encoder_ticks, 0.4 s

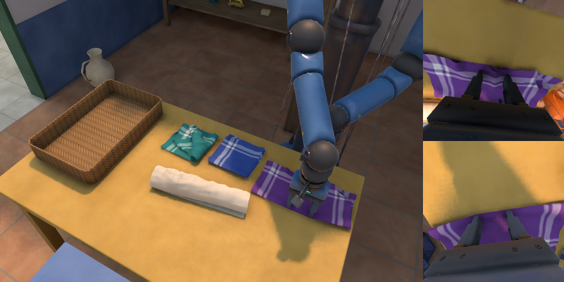R joints -32 39 29 0 -68 -150, 538 71 15, 0 0 -100, 4 -100 0, 55. L joints -27 -2 90 -7 -75 30, 436 64 17, 25 1 -97, -4 100 0, 44. Torso joints 763. Base. Camera 1108 68 810, -61 -32 -72, -48 88 2
1684,2496,2375,2047,1275,338,55,1741,2023,3070,1966,1193,2393,44,763,0,0,2048

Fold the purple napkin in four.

1684,2510,2342,2047,1294,338,41,1742,2024,3061,1967,1201,2393,42,762,0,0,2048
